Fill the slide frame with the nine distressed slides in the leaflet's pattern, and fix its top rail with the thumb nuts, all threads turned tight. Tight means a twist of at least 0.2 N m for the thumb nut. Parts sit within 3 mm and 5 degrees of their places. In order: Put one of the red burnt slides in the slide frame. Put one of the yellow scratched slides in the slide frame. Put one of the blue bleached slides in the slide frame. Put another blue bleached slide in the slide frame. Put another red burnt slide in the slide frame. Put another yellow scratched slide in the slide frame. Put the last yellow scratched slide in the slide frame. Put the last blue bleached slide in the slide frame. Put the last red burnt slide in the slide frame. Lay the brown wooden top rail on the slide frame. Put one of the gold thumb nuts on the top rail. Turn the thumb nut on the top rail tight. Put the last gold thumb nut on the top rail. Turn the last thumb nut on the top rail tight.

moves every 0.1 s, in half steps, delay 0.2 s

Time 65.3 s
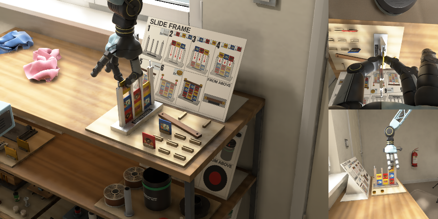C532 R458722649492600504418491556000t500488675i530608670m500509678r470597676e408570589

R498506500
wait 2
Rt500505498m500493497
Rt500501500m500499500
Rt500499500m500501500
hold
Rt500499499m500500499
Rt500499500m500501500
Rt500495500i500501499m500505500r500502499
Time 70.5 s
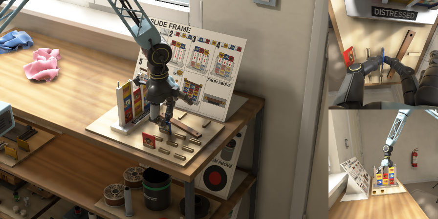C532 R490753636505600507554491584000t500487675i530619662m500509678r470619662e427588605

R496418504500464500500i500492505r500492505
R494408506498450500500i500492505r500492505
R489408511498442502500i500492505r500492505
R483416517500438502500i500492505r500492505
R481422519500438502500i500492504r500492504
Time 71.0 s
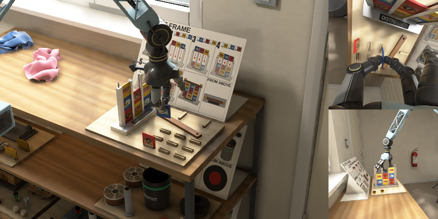C532 R489733638503600508526491596000t500487675i530607670m500508678r470607670e417577596

R477428523500436500500i500493503
R470434530500436500500i500495502r500496502
R464440536500438502500i500497502r500496501
R459444542500438502500
R451450551500438500500
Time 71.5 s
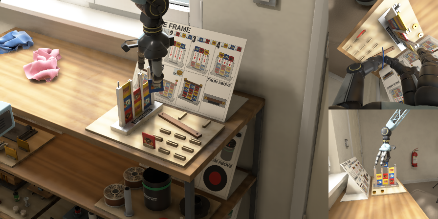C532 R482713644498600508467492594000t500487675i530596675m500508678r470597675e408570589

R445460555500440500500
R445484555498446502500
R453510547498456502500
R472528530500474502500
R489532509502488500500
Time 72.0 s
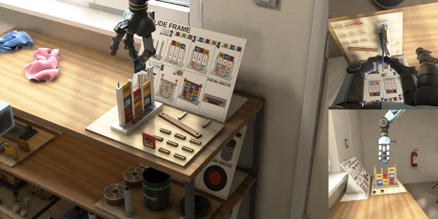C532 R468704657494600505423492563000t500487675i530595677m500508678r470594676e404568591

R500522500502496500500
R500510500
hold
hold
hold
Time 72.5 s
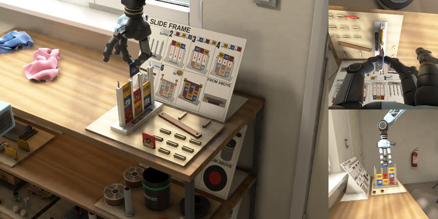C532 R466710660493600505417491556000t500487675i530595677m500508678r470594676e407569592

R500502498
R500506498
R500510498
R500512500
R500514500
R500518498
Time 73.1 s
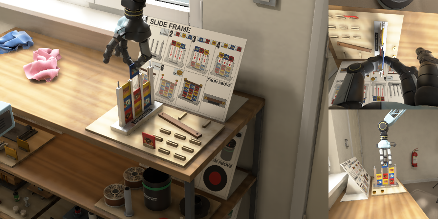C532 R466712660493600505417491556000t500487675i530595677m500508678r470594676e408570592

R500526498
R500534500
R500538502
R500536500
R500528500500500498500
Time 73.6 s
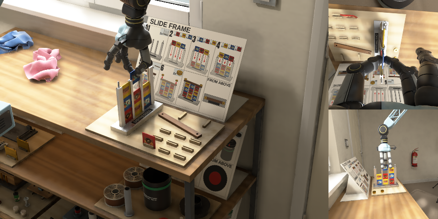C532 R466719660493600505417491556000t500487675i530595677m500508678r470594676e412573594

R498520500
R500510500
hold
hold
hold
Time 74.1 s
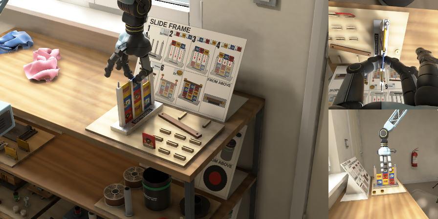C532 R466724660494600505417492556000t500487675i530595677m500508678r470594676e414575595

Rt500504498m500493497
Rt500501500m500499500
Rt500499500m500501500
hold
Rt500499500m500501500
Rt500499500i500502499m500501500r500502499
Rt500494500i500505497m500506500r500506498
Rt500493500i500516491m500507500r500517491
Rt500495500i500521487r500518490
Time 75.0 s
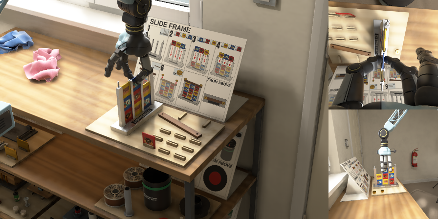C532 R466724660494600505417492556004t500484675i530597676m500512678r470596675e414575595

Rt500498500i500518488r500516490
R500488500i500514490r500513491
R500466500i500509493r500511492
R503454482500510500500
R511456453500528500500i500502498r500504497
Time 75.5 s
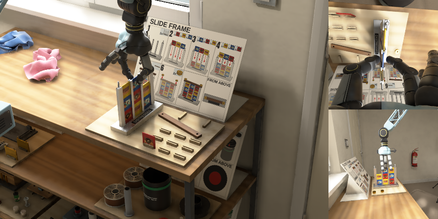C532 R466721660494600505417492556014t500480676i530622659m500518678r470621661e412573594

R519474427500544502500
R523496411500558502500i500501499
R523514413500564502500i500503497r500501499
R521520417500566500500
R519526425500566500500r500502498
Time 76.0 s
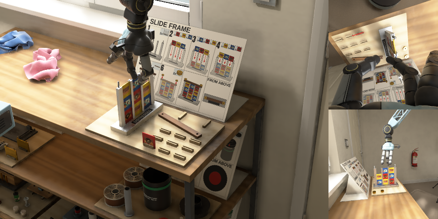C532 R471716641496600507449491586014t500480676i530622659m500518678r470623659e405568587

R518534431500566500500
R518544437500566500500
R514554441498566500500i500504496
R511568451498566500500r500503497
R510582461500566500500
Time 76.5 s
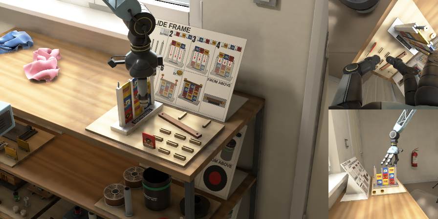C532 R475727623500600509510491599014t500480676i530622659m500518678r470623659e407569587

R508590472500556498500
R503590484500542498500
R498578494498526498500
R500558498
R500534502
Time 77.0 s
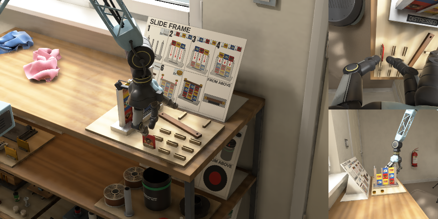C532 R477750616504600507554492584014t500480676i530622659m500518678r470622659e421579593

hold
R498502500500500500500
hold
hold
Rt500503500i500503498m500496500r500502498
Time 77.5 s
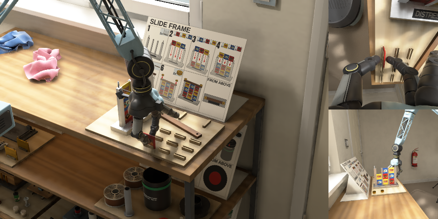C532 R477754616504600507554492584014t500480676i530622659m500518678r470622659e424582595

Rt500504500m500495500
Rt500504500m500495500
Rt500504501m500494500r500503497
Rt500504501m500494500
Rt500505500m500494500
Rt500506500m500499500
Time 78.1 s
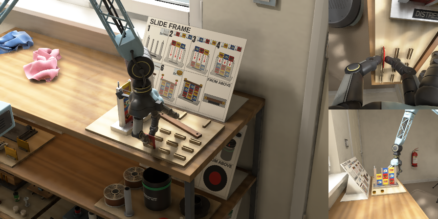C532 R477754616504600507554492584004t500484676i530624657m500511678r470621660e424582595

R500500500t500503499m500496498
Rt500505497i500496504m500490495r500501499
Rt500508495i500493506m500483492r500497502
R500488500t500509496i500493506r500493505
R500468500500498500500i500492506r500493505
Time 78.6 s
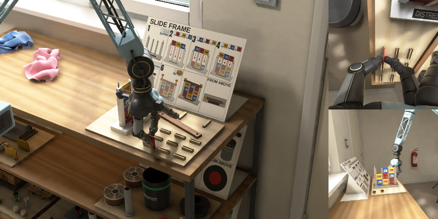C532 R477754616504600507554492584000t500487676i530623658m500509678r470620661e424582595

R500442504500488500500i500492506r500496503
R500418508500474500500i500492506
R499404516500460500500i500492505r500501499
R498400530500448500500i500492505
R497404544500440502500i500492505
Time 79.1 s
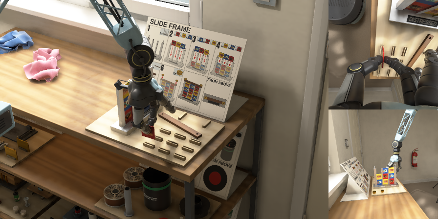C532 R477740617504600507542492590000t500488676i530611668m500509678r470608671e413573590

R498412558500436502500i500492504r500503498
R498424572500434502500
R495436580500432502500
R497448588500432500500i500496502
R496458596500432500500
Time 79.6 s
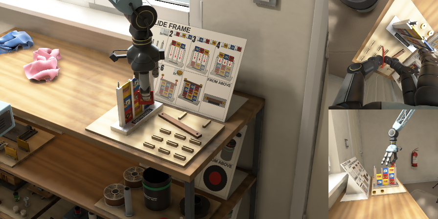C532 R476716632499600508486492599000t500488676i530599674m500509678r470605672e404567587

R494466604500434502500
R494474606500438502500
R494484604502446500500
R494492598502456500500
R495506576500468500500
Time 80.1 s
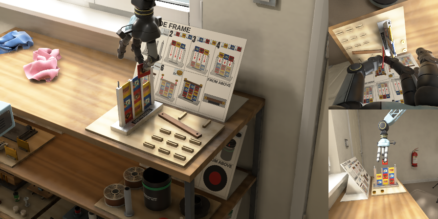C532 R475706658494600505431492572000t500488676i530596676m500509678r470605672e409571593

R497522542500482500500
R499524518502492500500
R500514504
R500506500
hold
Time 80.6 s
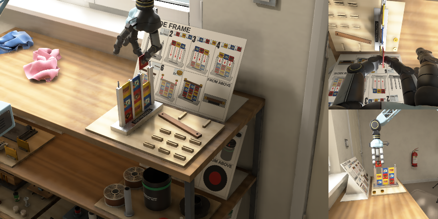C532 R474709672492600504417491556000t500488676i530596676m500509678r470605672e415576598

hold
hold
hold
R498502500498500496500
R498506500
R498510502498500498500
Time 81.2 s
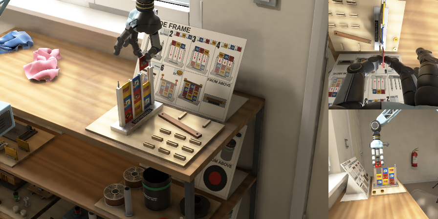C532 R474710672493600505418492556000t500488676i530596676m500509678r470605672e414576599

R502512500498500498500
R502514498
R498518498
R500528500
R502536500
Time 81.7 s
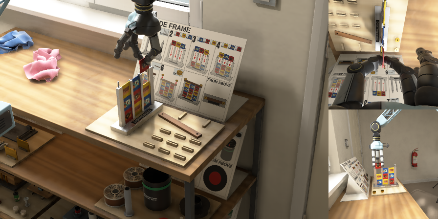C532 R474713672495600503417494556000t500488676i530596676m500509678r470605672e415576600

R500538500
R498534500
R498528500
R500520500
R500510500
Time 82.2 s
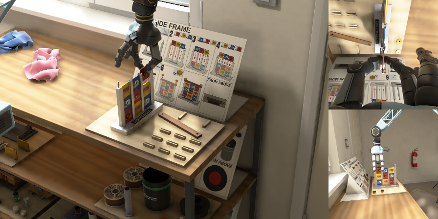C532 R474722672495600503417494556000t500488676i530596676m500509678r470605672e419580602

hold
hold
hold
Rt500505499i500501499m500490496r500504497
Rt500488505i500509495m500512505r500509494
Rt500457510i500517491m500534508
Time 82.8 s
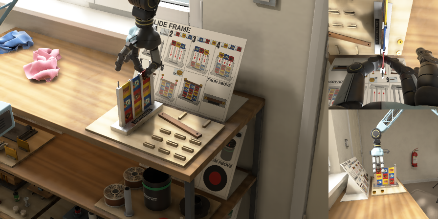C532 R474724672495600503417494556000t500487676i530596676m500509678r470605672e420581603

Rt500429502i500521487m500563504r500516488
Rt500441498i500520485m500568496r500510492
Rt500460493i500512491
Rt500477493i500508494m500525493r500506494
Rt500486495
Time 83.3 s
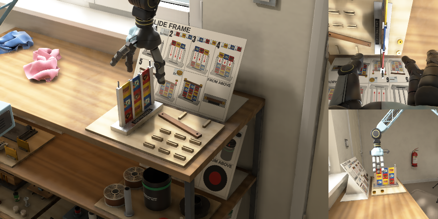C532 R474724672495600503417494556136t500421681i530621660m500581681r470619662e420581603

hold
R500492500t500499498m500498499
R500480500t500505499m500493500
R500466500500498500500t500508499m500491500
R502454498500494500500t500510499m500490500
